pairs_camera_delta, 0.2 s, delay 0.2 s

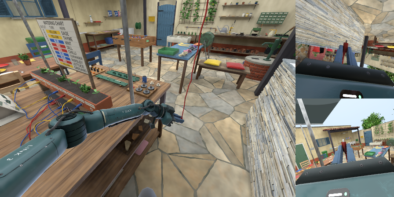R 178 -488 197, -24 -78 58, 97 -14 21, 13. L 174 111 613, 86 34 39, -13 -59 80, 13. Base. Head 0 35. Camera 578, 0 -82 -58

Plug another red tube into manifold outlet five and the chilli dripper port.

R: position x=+9 y=+37 z=+10 rotation rx=-6.5 ry=+1.0 rz=-0.1 grip=-13 | L: position x=-39 y=-18 z=-30 rotation rx=+5.2 ry=+1.4 rz=+9.0 grip=-13
